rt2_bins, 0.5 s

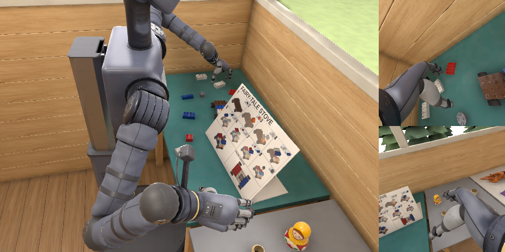R 258 -441 1143, 30 64 -71, 90 -43 0, 96, tips 15 -12 123, 21 106 124, 4 106 125, -13 107 122, -28 104 102. L 435 468 893, -3 8 -100, -94 -34 0, 80, tips 15 1 125, 24 -94 126, 7 -94 125, -10 -40 66, -22 -39 60. Base. Camera 107 -822 1723, 10 74 -67, 99 -9 5

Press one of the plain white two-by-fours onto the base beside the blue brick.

0 128 128 128 128 128 128 0 128 128 128 128 128 128 128 128 128 128 128 128 128 128 128 145 191 103 177 146 153 42 128 128 128 128 128 128 128 128 128 128 128 128 128 128 128 128 128 128
